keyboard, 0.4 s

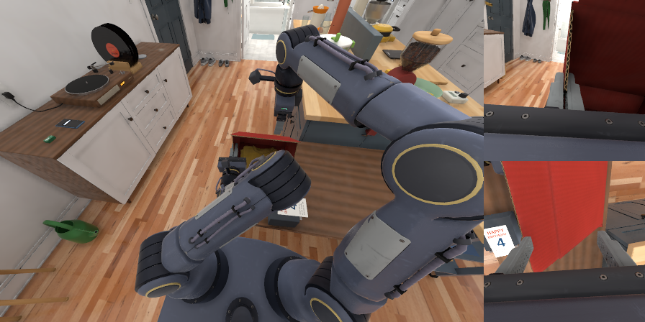R 122 343 439, 3 98 21, 14 -21 97, 90. L -31 522 480, 8 -8 99, 99 -8 -8, 3. Base. Camera 688, 0 79 61, 100 0 0

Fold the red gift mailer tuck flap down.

R> d1 f14 w7 L> z2
